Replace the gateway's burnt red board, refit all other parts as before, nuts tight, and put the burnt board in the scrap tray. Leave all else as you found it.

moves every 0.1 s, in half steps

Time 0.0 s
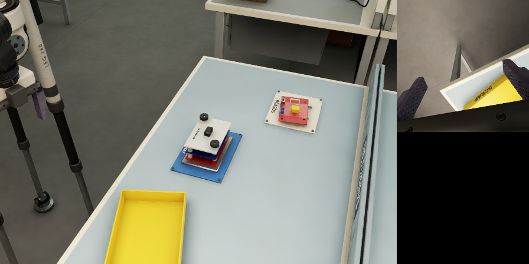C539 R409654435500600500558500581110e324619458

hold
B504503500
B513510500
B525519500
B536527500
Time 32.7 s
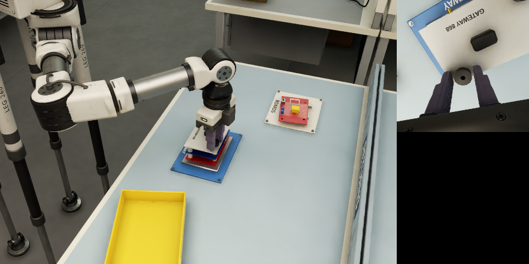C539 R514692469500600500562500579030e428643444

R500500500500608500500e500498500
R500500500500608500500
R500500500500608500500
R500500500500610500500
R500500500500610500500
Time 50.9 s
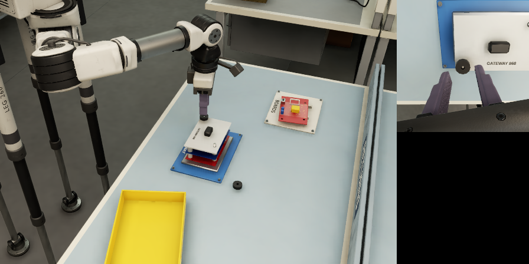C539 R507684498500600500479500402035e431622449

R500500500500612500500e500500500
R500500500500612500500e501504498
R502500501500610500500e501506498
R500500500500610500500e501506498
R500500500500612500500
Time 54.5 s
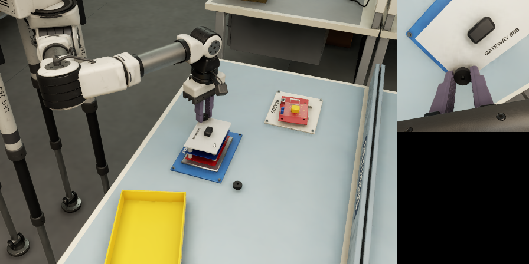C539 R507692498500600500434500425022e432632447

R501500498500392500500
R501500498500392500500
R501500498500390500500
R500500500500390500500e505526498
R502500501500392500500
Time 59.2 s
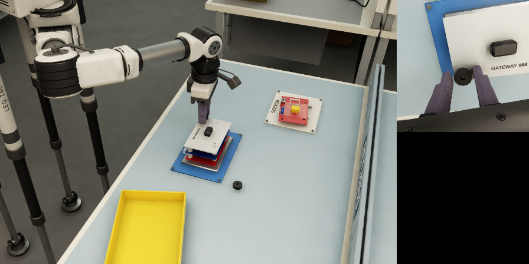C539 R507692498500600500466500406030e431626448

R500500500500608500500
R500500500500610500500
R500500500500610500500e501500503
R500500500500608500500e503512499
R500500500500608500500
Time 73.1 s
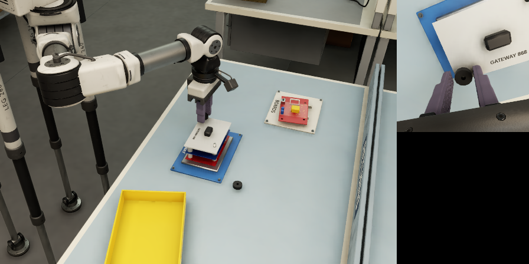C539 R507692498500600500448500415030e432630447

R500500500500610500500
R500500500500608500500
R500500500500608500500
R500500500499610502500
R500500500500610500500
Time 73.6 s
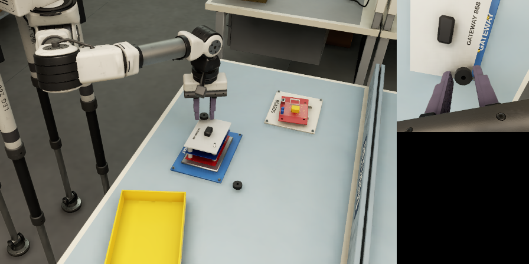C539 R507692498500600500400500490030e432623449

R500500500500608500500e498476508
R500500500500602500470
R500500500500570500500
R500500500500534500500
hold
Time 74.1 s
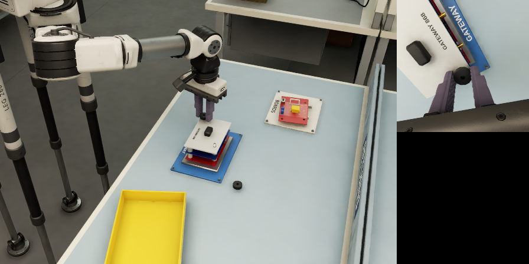C539 R507692498500600500420500560023e431617451

R500500500500494500500
R500500500500454500500
R500500500500414500500
R500500500500394500500
R500500500500390500500e505534491
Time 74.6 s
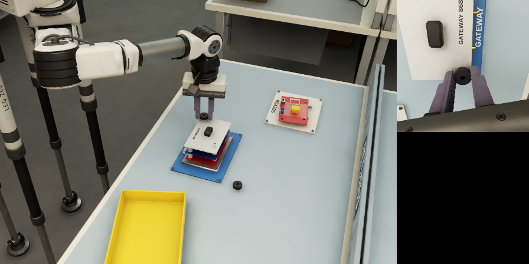C539 R507692498500600500401500511023e431621449

R501500498500390500500
R501500498500390500500
R503500499500390500500
R503500499500390500500
R503500499500390500500e504532493
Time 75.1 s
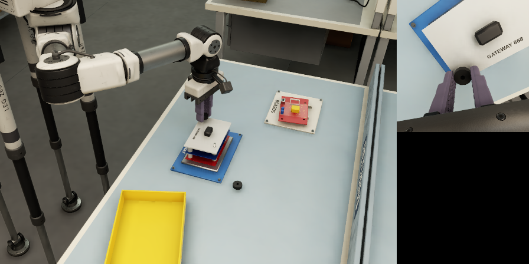C539 R507692498500600500448500415023e432629447

R503500499500390500500
R503500499500390500500
R503500499500390500500
R503500499500390500500
R502500501500390500500
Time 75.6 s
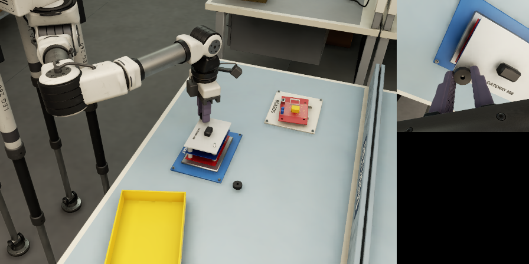C539 R507692498500600500546500411023e432635446

R502500501500390500500
R502500501500390500500
R502500501500390500500e504526497
R502500501500390500500
R502500501500388500500
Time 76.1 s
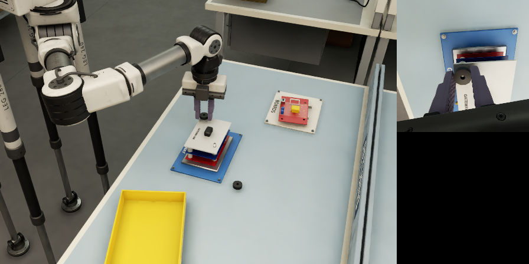C539 R507692498500600500600500493023e433640446

R501500503500388500500
R501500503500390500500
R501500503500390500500
R499500502500390500500
R499500502500390500500e504516502
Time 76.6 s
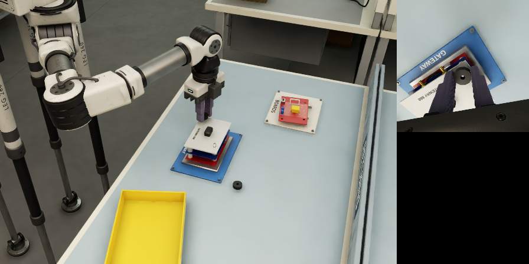C539 R507692498500600500557500582023e434643445

R499500502500390500500
R499500502500390500500
R499500502499390502500
R500500500499396502510
R500500500500434500507
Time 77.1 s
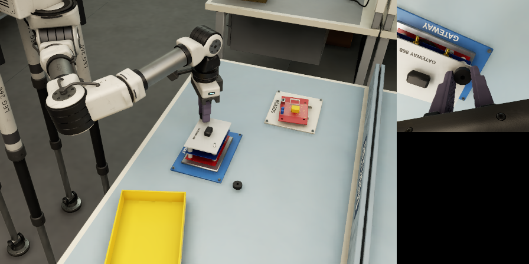C539 R507692498500600500471500596023e434647446

R498500499500476500500
hold
hold
hold
hold
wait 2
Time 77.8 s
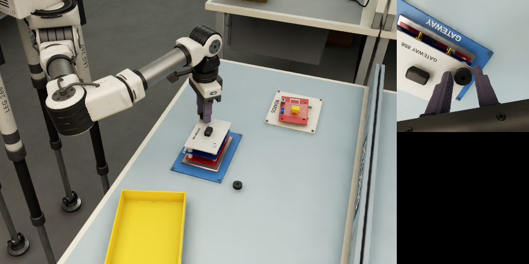C539 R507692498500600500461500592030e434647446

R500500500500546500500
R500500500500590500500
R500500500500608500500
R502500501500608500500
R500500500500610500500
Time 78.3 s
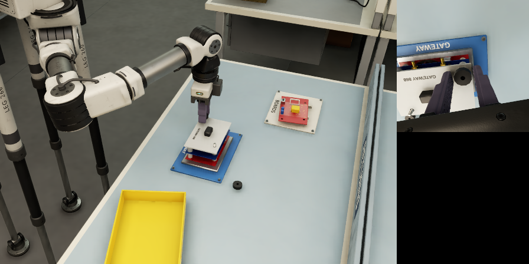C539 R507692498500600500523500597030e434644446

R500500500500610500500
R500500500500608500500
R500500500500608500500
R500500500500610500500e499488502
R500500500500610500500
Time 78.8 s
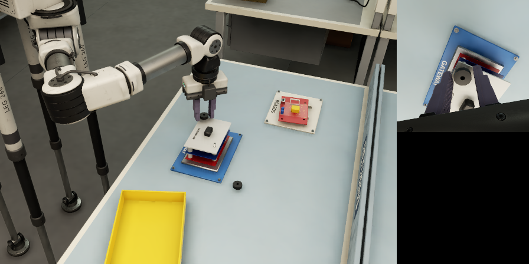C539 R507692498500600500598500522030e433640446

R500500500500608500500
R500498500500608500500
R500500500500610500500
R500500500500610500500
R500500500500610500500
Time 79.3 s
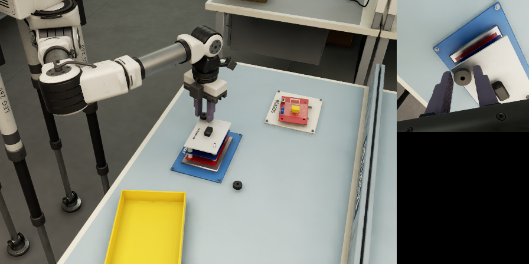C539 R507692498499600500570501428030e432634447

R500500500498608499500e498480504
R500500500498608499500
R500500500500608500500
R500500500500610500500
R500500500500610500500
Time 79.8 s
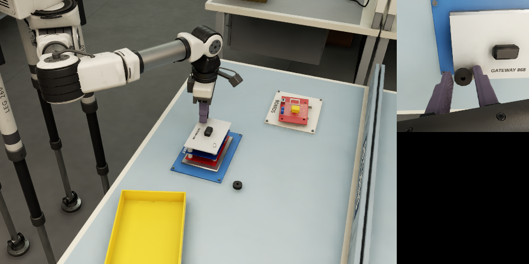C539 R507692498500600500475500403030e432628448

R499498502500608500500
R500498500500608500500e497476505
R500500500500610500500
R500500500500610500500e499492502
R500500500500608500500e501508498
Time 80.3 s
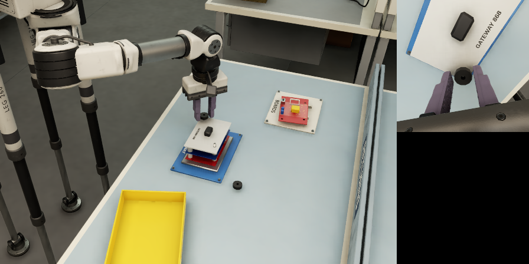C539 R507691498500600500405500470030e431622449

R500500500500608500500
R500500500500610500500
R500500500500604500470
R500500500500570500500
R500500500500532500500
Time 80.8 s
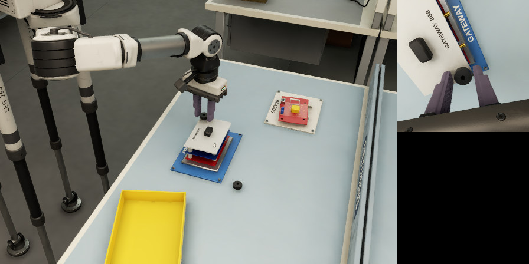C539 R507691498500600500417500556030e431617451

R502500501500510500500
R500500500500496500500
R500500500500454500500e501518494
R500500500500412500500
R500500500500394500500
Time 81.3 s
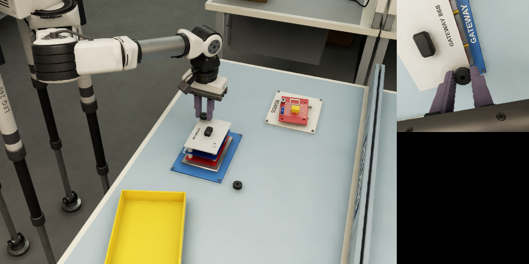C539 R507691498500600500408500540022e431620450

R500500500500390500500
R502500501500390500500e505536489
R502500501500390500500
R502500501500390500500
R502500501500390500500
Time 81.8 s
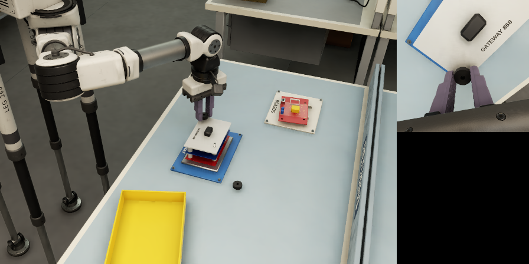C539 R507691498500600500424500435022e432628448

R502500501500390500500
R503500499500390500500
R502500501500390500500
R502500501500390500500e503530495
R502500501500390500500
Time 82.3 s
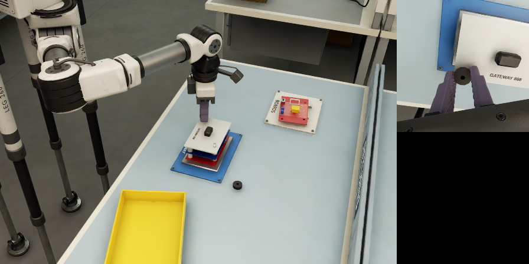C539 R507691498500600500517500401022e432635446

R502500501500390500500
R502500501500390500500
R502500501500390500500
R502500501500390500500
R502500501500390500500
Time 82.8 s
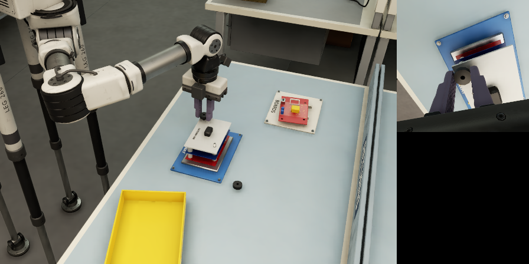C539 R507691498500600500589500454022e433640446

R502500501500388500500
R502500501502388501500
R502500501502390501500e504522500
R500500500500390500500
R500500500500390500500
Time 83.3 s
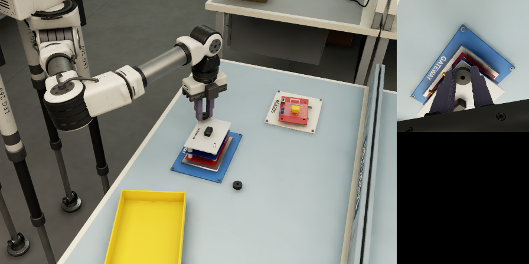C539 R507691498500600500579500561022e434644446

R500500500500390500500
R500500500500390500500
R500500500500390500500e497480501
R500500500500390500500
R500500500500396500510
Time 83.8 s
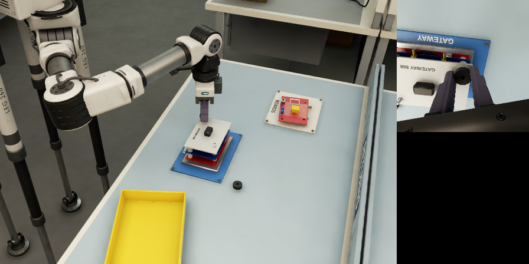C539 R507691498500600500489500599022e434644446

R500500500500434500508
hold
hold
hold
hold
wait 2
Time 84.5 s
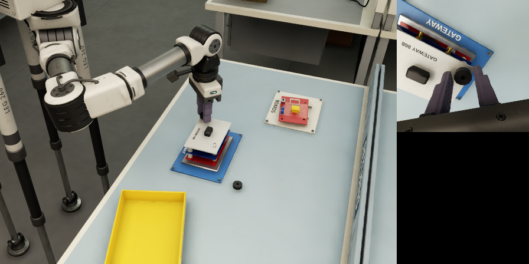C539 R507691498500600500461500592030e434645446

R500500500500542500500
R500500500500586500500
R500500500500604500500
R500500500500606500500
R500500500500606500500
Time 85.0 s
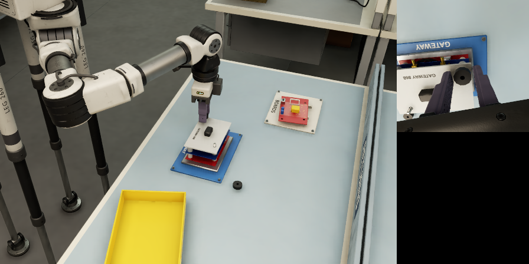C539 R507691498500600500530500595030e433642446

R500500500500606500500
R500500500500606500500
R500500500500604500500
R500500500500604500500
R500500500501606498500
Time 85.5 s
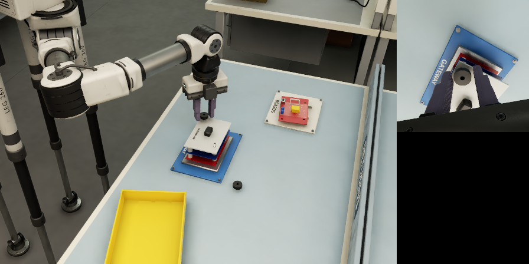C539 R507691498500600499596500528030e433636446

R500500500501606498500
R500500500500606500500
R500500500500606500500
R500500500500598500470e499486502
R500498500500566500500
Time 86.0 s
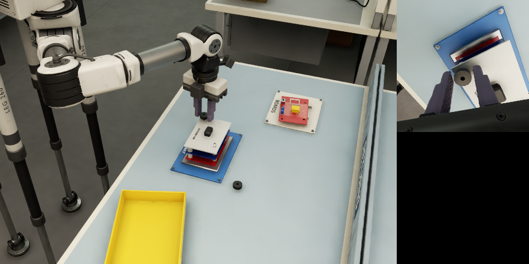C539 R507691498500600500577500437030e432631447

R500500500500532500500
R500502500500512500500
R500500500500496500500
R500500500500454500500
R500500500500414500500
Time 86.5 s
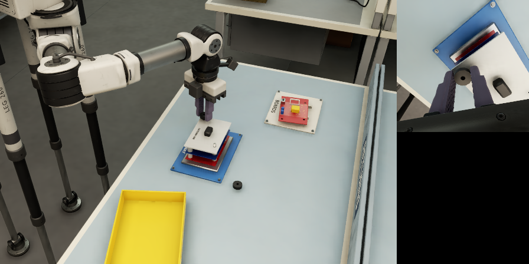C539 R507691498500600500571500430023e432631447

R500500500500396500500
R500500500500394500500
R500498500500394500500
R501498498500392500500
R501498498500392500500
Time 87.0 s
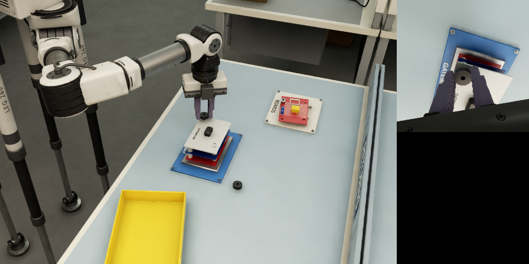C539 R507691498500600500596500529023e433637446

R501498498500392500500
R501498498500394500500
R503496499500394500500
R503496499500392500500
R503496499500392500500
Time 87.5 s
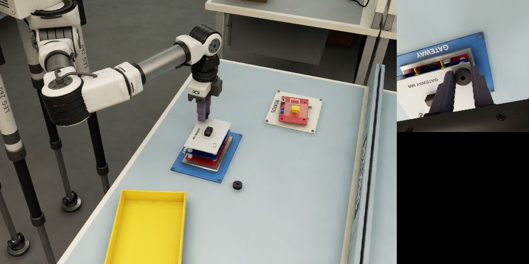C539 R507691498500600500528500596023e433641446

R500496500499394502500
R500498500500400500500
R500500500500436500500
hold
hold
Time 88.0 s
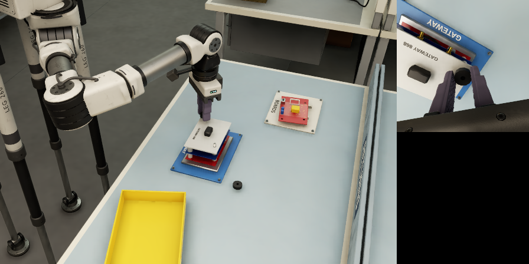C539 R507690498500600500461500592023e434644446

R500500500500500500500
hold
R500498500
R500490500
R501482503
R502482514
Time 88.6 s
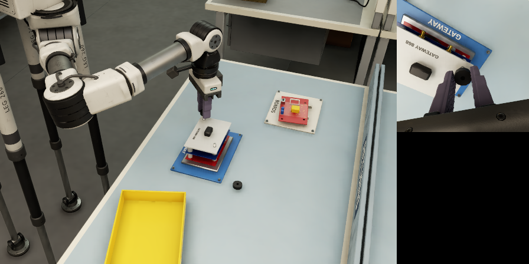C539 R507688498500600500461500592023e434643446

R503490530
R504512554e535510511
R506536572
R508558578
R508568573
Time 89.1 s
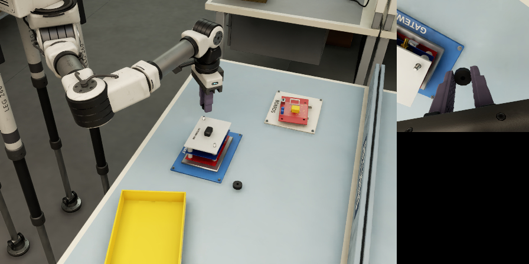C539 R508694513500600500461500592023e444645450

R505570556
R503564535
R501548516
R500532504
R498516499
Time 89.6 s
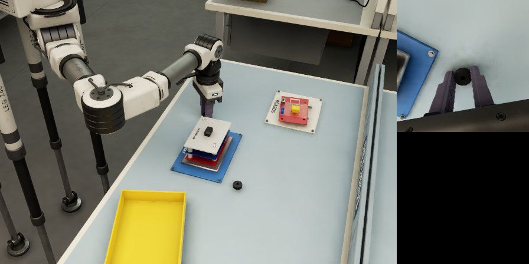C539 R509709522500600500461500592023e450652453

hold
hold
R500504500
R500502500500500500512
hold
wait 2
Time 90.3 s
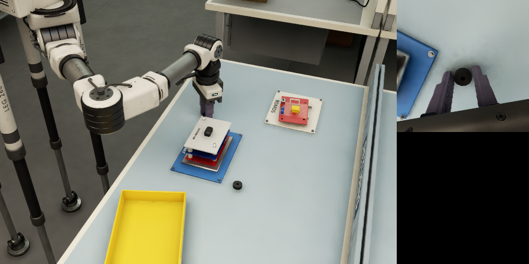C539 R509709522500600500461500592035e450652453

R501498498
hold
R500496500
R500484500
R500472500500508500500
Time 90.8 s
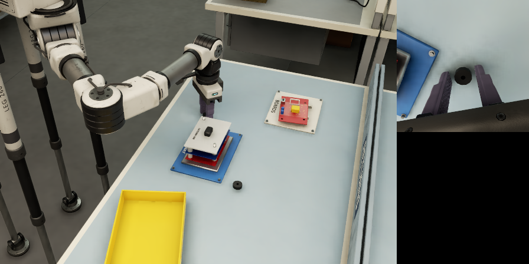C539 R509708522500600500461500592035e450651452

R500478500500546500500
R500492500500586500500
R500500500500606500500
R500502500500612500500
R500500500500612500500e500500500
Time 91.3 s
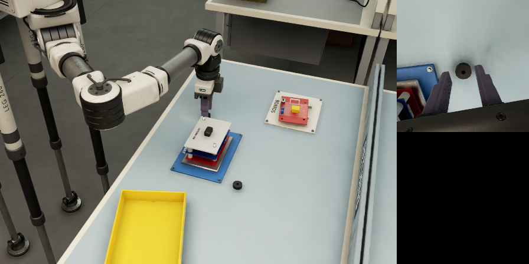C539 R509705521500600500534500594035e450648453

R500500500500612500500
R500500500500612500500
R500498500500612500500
R500500500500610500500e500500500
R500502500500610500500
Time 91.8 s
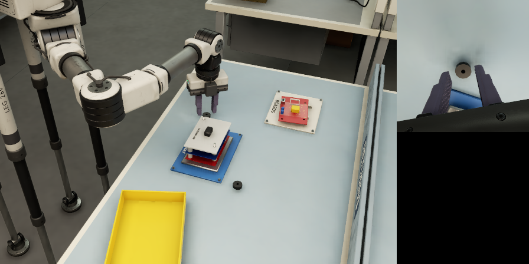C539 R509705521500600500598500518035e450648453

R500502500501612498500
R500500500501612498500
R500500500500612500500e500496500
R500500500500612500500
R500500500500610500500
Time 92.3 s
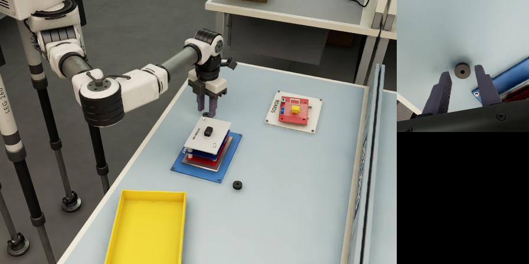C539 R509705522500600500565500424035e450646453

R498496499500604500508e498494499
R499482497500572500500
R500466491500536500500
R502448474500522500500
R502436456500524500500
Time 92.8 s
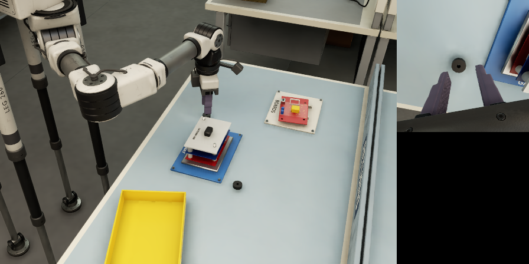C539 R509698519500600500513500401043e448642452

R501438436500528500500
R501448422500530500500
R501460413500532500500e453486483
R503470410499532502500e454492484
R503484410500530500500e456500485
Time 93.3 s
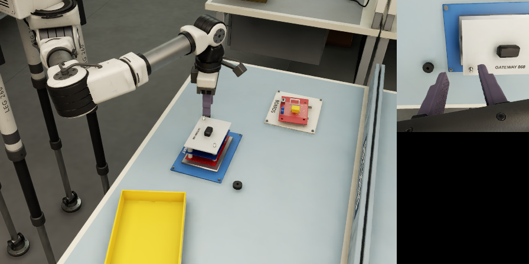C539 R510685498500600500484500401043e435636447

R502496411500528500500
R501514431500522500500
R502530456500514500500
R502538479
R501538494497502501500
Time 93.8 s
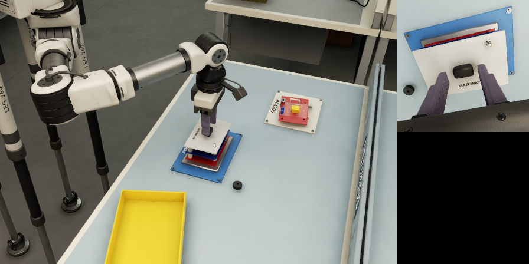C539 R510690482500600501467501406043e428640444

R499524502
R499508502500500500500
hold
hold
R502500501500500500477
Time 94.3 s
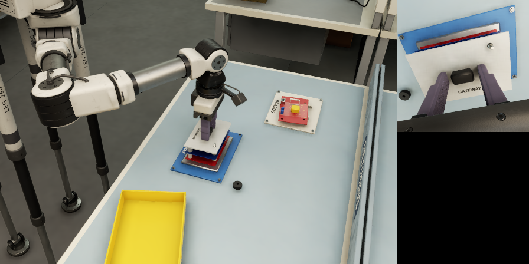C539 R510693482500600500467500406043e428641444

hold
R500500500
hold
hold
hold
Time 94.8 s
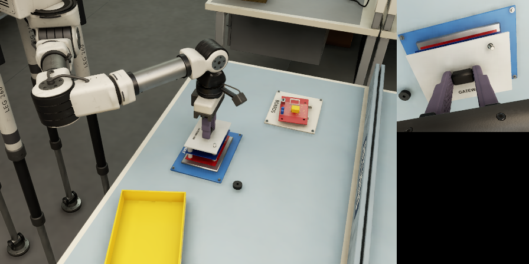C539 R510693482500600500467500406030e428641444

R500496500
R500482500
R500466500
R500454500
R499448497
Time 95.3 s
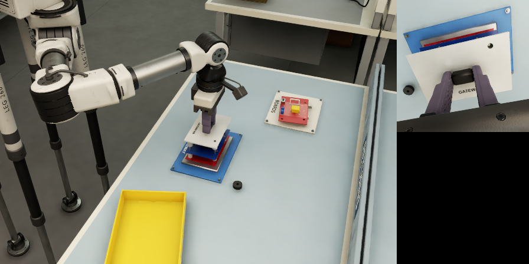C539 R510687482500600500467500406029e428638445

R502450483
R506458462
R512474432
R517492410
R516508398
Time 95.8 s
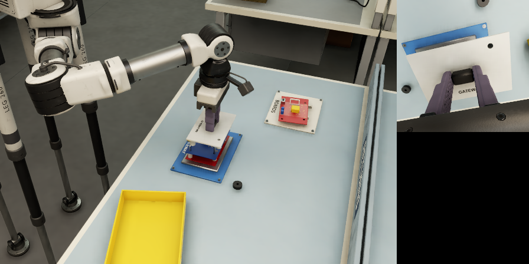C539 R512678472500600500467500406029e427634445

R517518396
R516524398
R517530401
R517536401
R517540403
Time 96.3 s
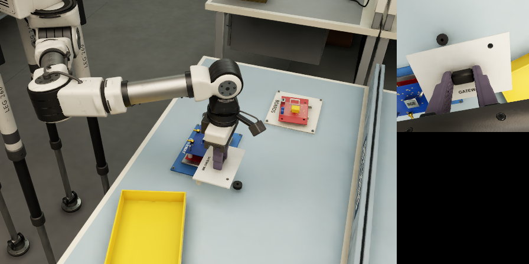C539 R517685441500600500467500406029e427638444

R517550408
R516556416
R511558434
R508556457
R505546480
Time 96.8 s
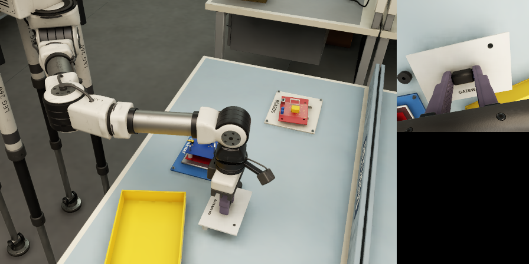C539 R520697422500600500467500406029e433645445

R503532495
R500516500
R499504502
hold
hold
R500504500500500500514
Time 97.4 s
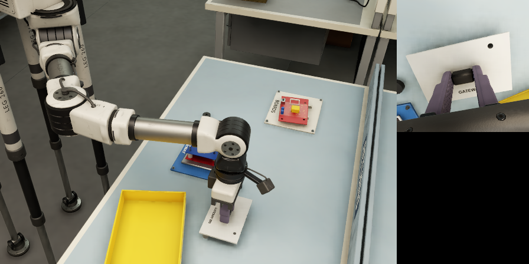C539 R521703421500600500467500406029e433647445

hold
hold
hold
R500498500
R500484500
